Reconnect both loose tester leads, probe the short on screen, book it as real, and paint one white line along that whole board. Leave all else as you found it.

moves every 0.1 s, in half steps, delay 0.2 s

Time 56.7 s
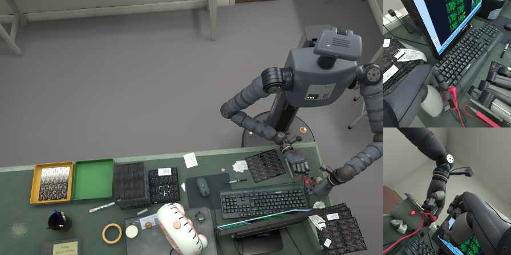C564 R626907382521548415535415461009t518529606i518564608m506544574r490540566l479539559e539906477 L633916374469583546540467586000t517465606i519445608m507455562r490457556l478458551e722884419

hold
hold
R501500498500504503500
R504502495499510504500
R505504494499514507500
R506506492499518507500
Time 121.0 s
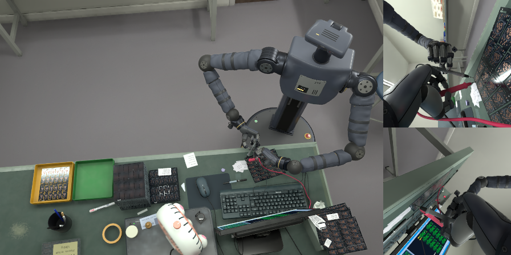C564 R568922423500507400597522502000t518535606i520555608m507544566r490542558l478541553e510869529 L568922411417554489528524407002t518467607i519443608m507455565r490458558l478459553e689895410

L500502500
hold
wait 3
L502498501
hold
hold
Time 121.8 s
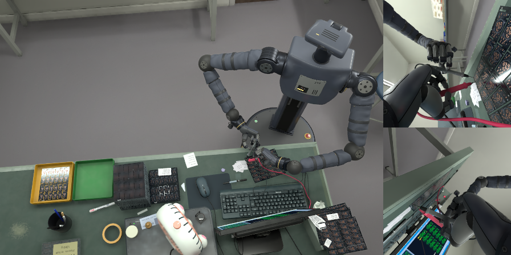C564 R568922423500507400597522502000t518535606i520555608m507544566r490542558l478541553e510869529 L568922411417554489528524407002t518467607i519443608m507455565r490458558l478459553e689895410

hold
hold
L500502500
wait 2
R503500500
R504498498
R505498497
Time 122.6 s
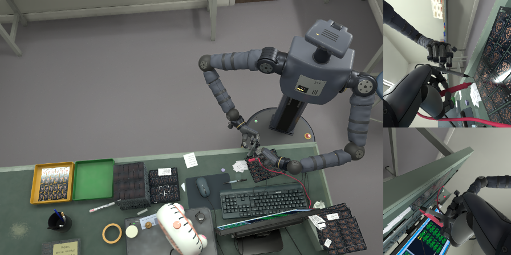C564 R568922423500507400597522502000t518535606i520555608m507544566r490542558l478541553e510869529 L568922411417554489528524407002t518467607i519443608m507455565r490458558l478459553e689895410

R505500497
hold
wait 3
R500502500
hold
hold
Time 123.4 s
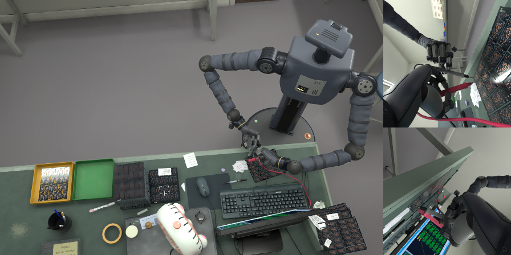C564 R569922423500507400597522502000t518535606i520555608m507544566r490542558l478541553e510870528 L568922411417554489528524407002t518467607i519443608m507455565r490458558l478459553e689895410

hold
R500502500
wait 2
Lt500495497
Lt500494497i500505498m500500499r499500499
Li501505498l500499499
Lm500500498r500499498
L500500500t501496498i501504499m500500499
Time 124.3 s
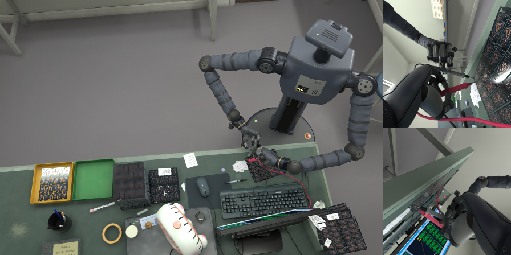C564 R569922423500507400597522502000t518535606i520555608m507544566r490542558l478541553e510871528 L568922411417554489528524407002t518467607i519443608m507455565r490458558l478459553e689895410

R500502500 Lm500500501r500500501l501500500
Lt500495498i500504498l501500501
hold
Rt502505498i500496497
Ri500495497m500500499
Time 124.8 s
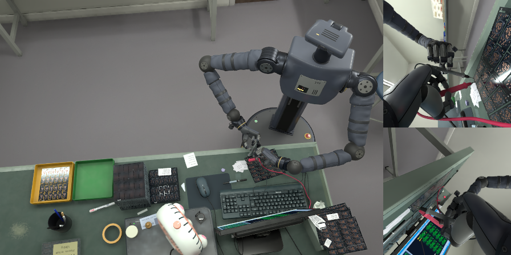C564 R569923423500507400597522502000t518535606i520555608m507544566r490542558l478541553e510871528 L568922411417554489528524407002t518467607i519443609m507455565r490458558l478459552e689895410

Rt502506498m500501498r500501499l500501499
Rt502507497i501494497r500501498
Rl500501498
Rt502508497i502493496m500500499
hold
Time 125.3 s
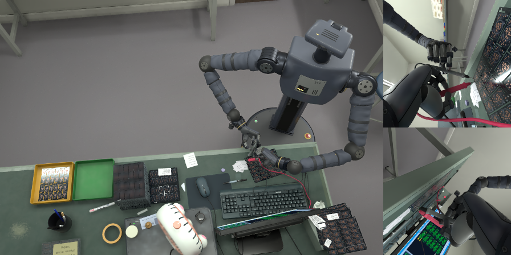C564 R569923423500507400597523502000t518535606i519555608m507545564r490543557l478542552e510871528 L568922411417554489528524407002t517467607i518443609m507455565r490458558l479459553e689895410

hold
hold
hold
hold
hold
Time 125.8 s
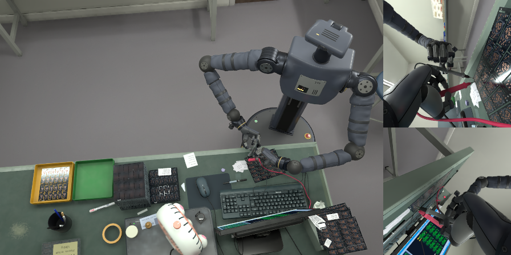C564 R569923423500507400597522502000t518536607i520555609m507545563r490543556l478542551e510871528 L568922411417554489528524407002t517467607i518443609m507455565r490458558l479459553e689895410

hold
hold
hold
hold
hold
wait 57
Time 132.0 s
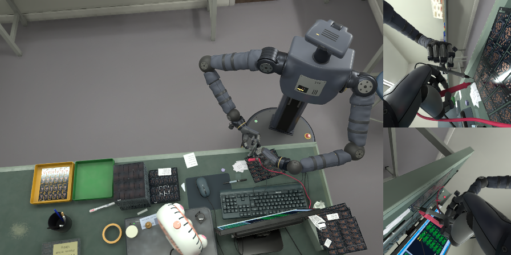C564 R569923423500507400597522502000t518536607i520555609m507545563r490543556l478542551e510871528 L568922411417554489528524407002t517467607i518443609m507455565r490458558l479459553e689895410

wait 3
Rt502506496i500494496
Rt501503498i499496498
Rm500500501r500500501l501499501
Rm500500502l501499502
Ri500497498r500499502
Rm500499502
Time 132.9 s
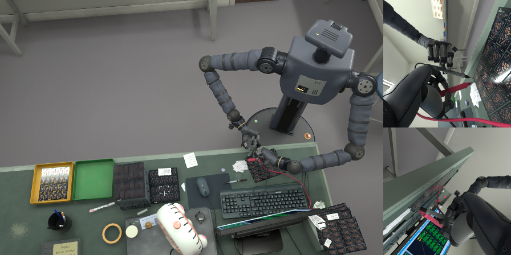C564 R569923423500507400597523502000t518535607i519555608m507545563r490543556l478542551e510871528 L568922411417554489528524407002t517467607i518443609m507455565r490458558l479459553e689895410

R497496500501494496500 L500498500496500499500
R493492499503488493500 L500496503494498498500
R487490500505484491500 L499494504495498496500
R484490500506480489500 L499494504495498496500
R484492500507478488500 L499494504493496497500
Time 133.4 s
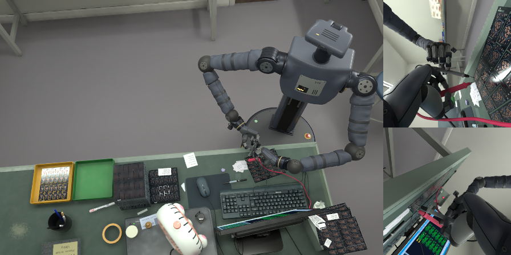C564 R569922423504508400598520506000t519535606i519555608m507544566r490542558l479541553e508868526 L568922411417555487529521407002t517467607i518443609m507455565r490458558l479459553e690894409

R484494500507476488500 L498494506491496495500
R486496499507476488500 L497496507491496492500
R484498497508478486500 L497496507491496492500
R485498496508478486500 L498498509489496494500
R487498494507476488500 L498498509491496495500e498476483
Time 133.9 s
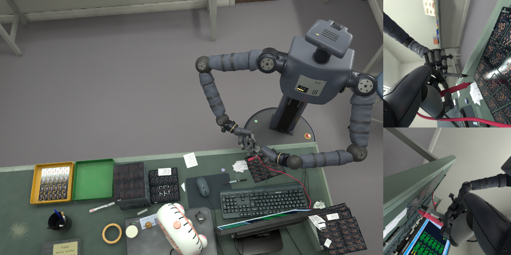C564 R565920423526512404596509527000t519535606i519555608m507544566r490542558l479541553e505862520 L568921412421557480533513406002t517467607i518443608m507455565r490458558l479459553e690890406

R486500492507476488500 L498500509493496497500
R488502490507478488500 L497500507493496497500
R490502490506482489500 L498500509495498496500
R493502492503488493500 L498500509495498496500
R498502496503494497500 L499500504
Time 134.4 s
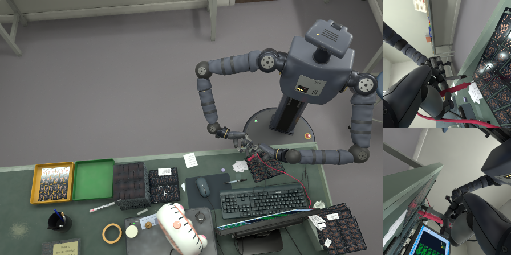C564 R562920422547515413588495547000t519535606i519555608m507544566r490542558l479541553e505864512 L567921414424559472537504407002t517467607i518443608m507455565r490458558l479459553e689885402

R500500497501498498500
hold
hold
R500500500497500503500 L500502500
R500500500498502506500
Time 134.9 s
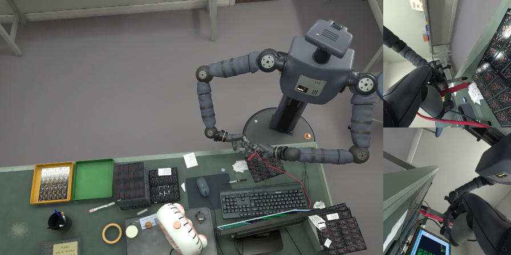C564 R561921421553515416585490552000t519535606i519555608m507544566r490542558l479541553e506866509 L567921415425560471538501407002t517467607i518443608m507455565r490458558l479459553e688884401

R500500500497502507500 L502502501
L502502501
R500500500499500504500 L500504500
hold
R500502500499500502500
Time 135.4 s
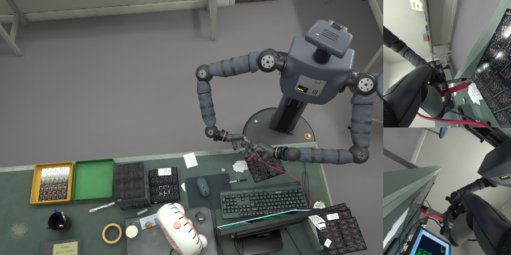C564 R561921421552515416585495552000t519535606i519555608m507544566r490542558l479541553e506865510 L567921415425560471538501407002t517467607i518443608m507455565r490458558l479459553e688884402

hold
hold
hold
Rt499503498
hold
R500502500
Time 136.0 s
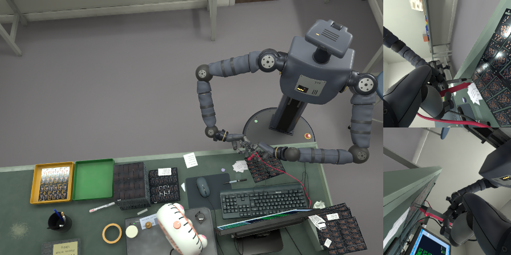C564 R561921420552515416586496552000t519535606i519555608m507544566r490542558l479541553e506865510 L567922415425560471538502407002t517467607i518443608m507455565r490458558l479459553e688884402

hold
R500502500
R500502500
R500502500
hold
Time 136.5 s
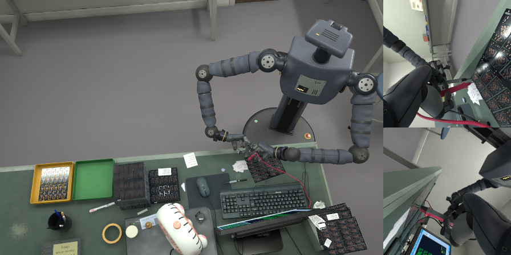C564 R561921420552515416586496552000t518535606i519555608m507544566r490542558l479541553e506865510 L567922415425560471538502407002t517467607i518443608m507455565r490458558l479459553e688884402

hold
R500498500
hold
R503498500
hold
hold
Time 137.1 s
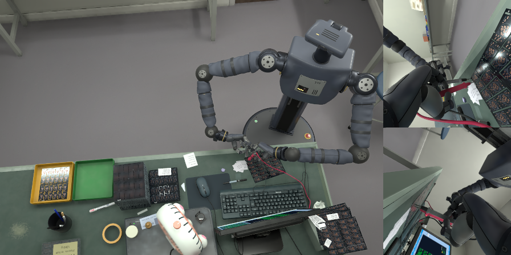C564 R561921420552515416586496552000t518535606i519555608m507544566r490542558l479541553e506865510 L567922415425560471538502407002t517467607i518443608m507455565r490458558l479459553e688884402

hold
R502500501
R503500503
hold
R502500501
hold
R501502498
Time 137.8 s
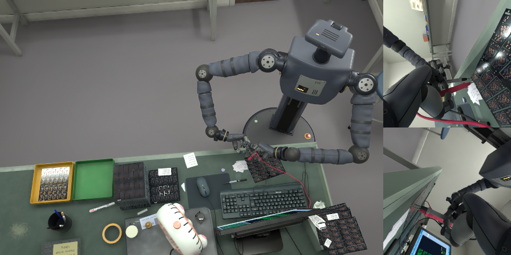C564 R562921421552515416586496552000t518535606i519555608m507544566r490542558l479541553e506865510 L567922415425560471538501407002t517467607i518443608m507455565r490458558l479459553e688884402

hold
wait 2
R499500502
R499498502
hold
R498498499
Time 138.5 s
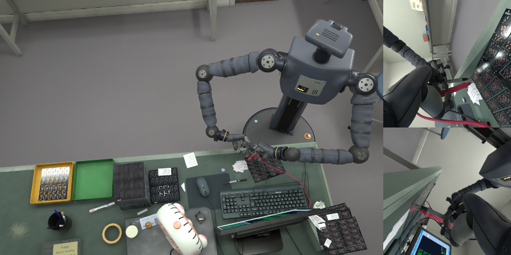C564 R562922421551515416586496552000t518535606i519555608m507544566r490542558l479541553e506866510 L567922415425560471538501407002t517467607i518443608m507455565r490458558l479459553e688884402

hold
hold
R500502500
hold
R500502500
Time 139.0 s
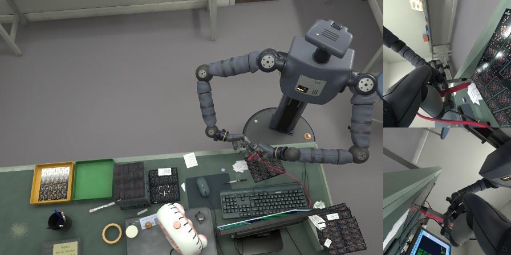C564 R562921421552515416586496552000t518535606i519555608m507544566r490542558l479541553e506865510 L567922415425560471538501407002t517467607i518443608m507455565r490458558l479459553e688884402

Rt501503500i501496498
hold
hold
R500500500
R500498500
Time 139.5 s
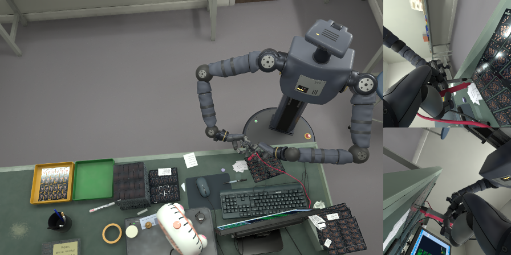C564 R562922421552515416586496552000t518535607i519555608m507544566r490542558l479541553e506866510 L567922415425560471538501407002t517467607i518443608m507455565r490458558l479459553e688884402

hold
hold
hold
R499500502
hold
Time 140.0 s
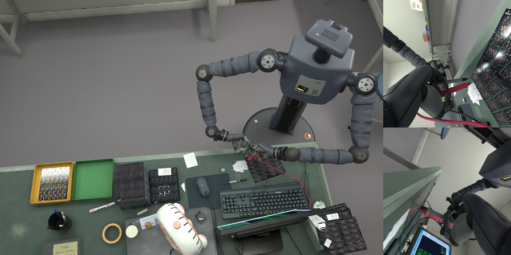C564 R562921421552515416586496552000t518535607i519555608m507544566r490542558l479541553e506865510 L567922415425560471538502407002t517467607i518443608m507455565r490458558l479459553e688884402

R500502500
hold
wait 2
R500500500
R500498500
R498498499
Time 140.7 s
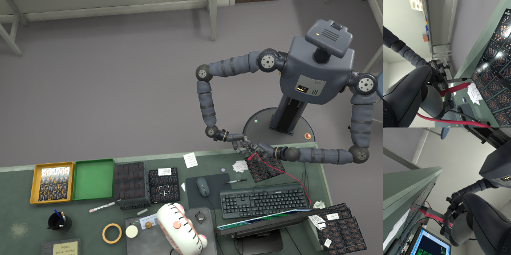C564 R562922421552515416586496552000t518535607i519555608m507544566r490542558l479541553e506866510 L567922415425560471538501407002t517467607i518443608m507455565r490458558l479459553e688884402

hold
R498500499
hold
R500502500
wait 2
R500500500
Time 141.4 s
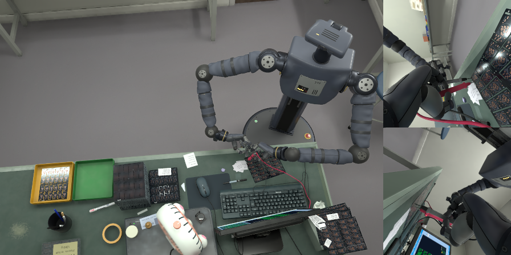C564 R561922421552515416586496552000t518535607i519555608m507544566r490542558l479541553e506865510 L567922415425560471538501407002t517467607i518443608m507455565r490458558l479459553e688884402

R500498500
R501498498
hold
R501500498
Rt500504498
R500502500
hold
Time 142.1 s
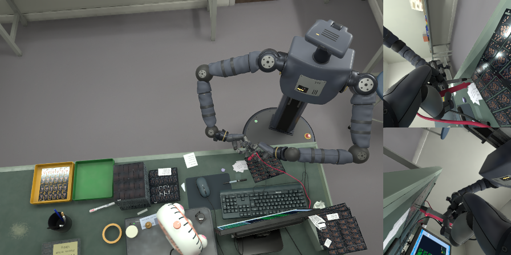C564 R562921421552515416586496552000t518535607i519555608m507544566r490542558l479541553e506866510 L567922415425560471538502407002t517467607i518443608m507455565r490458558l479459553e688884402

hold
hold
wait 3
R500500500 L500498500
R496490502502502501500 L507488498501500498500
R492478507506502502500 L515476491504498498500
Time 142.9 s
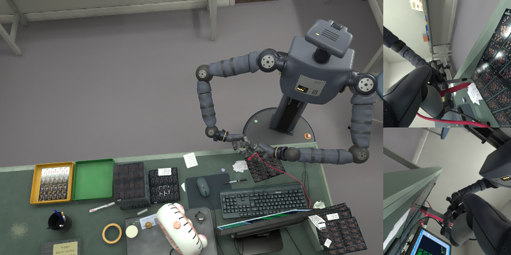C564 R562922421552515416586496552000t518535607i519555608m507544566r490542558l479541553e506866510 L567922415425560471538501407002t517467607i518443608m507455565r490458558l479459553e688884402

R490468510513502506500 L530462485509492495500
R493466512521502509500 L543454481518486491500
R502470510527502511500 L552456480524482489500
R513478503531502512500 L555466483526480487500
R528488494533504514500 L553482489527480486500
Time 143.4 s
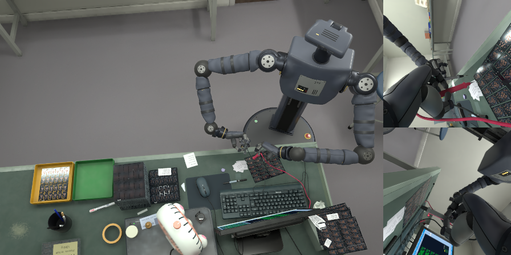C564 R560916422549525417587495550000t518535607i519555608m507544566r490542558l479541553e504859514 L573915412430565471543507410002t517467607i518443608m507455565r490458558l479459553e694880399

R540496491534504515500e496482473 L550492492528480487500
R546498488534504515500 L549496493528478487500
R546500488534504515500t501504498 L549496493530478485500e543482501
R546500488537504514500i500497498 L549498493528480484500
R544500487537504514500 L549498493527480486500
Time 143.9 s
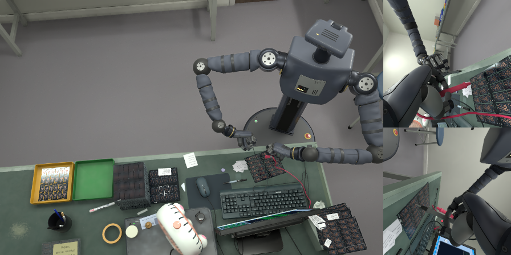C564 R567914422541555428589492545000t518535607i519555608m507544566r490542558l479541553e503853510 L587910409444579477561522424002t517467607i518443608m507455565r490458558l479459553e706876399

R544500487534504515500 L551498495528478487500
R547502486534504515500t500503498 L552498493528478487500
R548502485537504514500 L551498495527480486500
R547504484537506514500 L551502495528480484500
R547508484534506515500 L554506497530480485500
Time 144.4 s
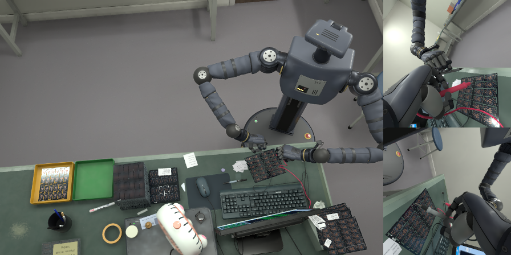C564 R579916419530580449592491539000t518535607i519555608m507544566r490542558l479541553e504850493 L602910408458590490578530445002t517467607i518443608m507455565r490458558l479459553e718872401

R548512482534504515500 L557510500528480487500
R548514479536504513500 L557514502527478486500
R546516478537504514500e554484407 L557516505528478484500
R546518478534504515500e560486410 L559520506530480485500
R546518478533504516500 L559522506528480487500e545488524
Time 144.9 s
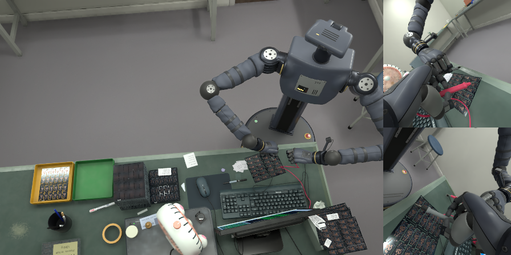C564 R591919415516596477594492532000t518535606i519555608m507544566r490542558l479541553e512845468 L617912408471595508590530470002t517467607i518443608m507455565r490458558l479459553e730869405

R546518478534504515500 L559522506527480486500e542484524
R546516475534504515500t500504498i501496498 L559516504527480486500m500500501l500501501e540480527
R546522478534504515500 L561524508530480485500e539486529
R546522478533504514500 L559522506530478485500
R550532479532504515500 L557522505527480486500
